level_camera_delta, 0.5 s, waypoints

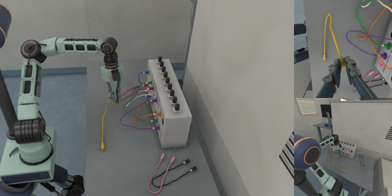R -110 892 1043, 10 98 -19, 87 1 50, 13. Base. Camera 1972, 3 64 77, 100 -5 0

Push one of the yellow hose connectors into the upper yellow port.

R510490640500438499494 B500500500
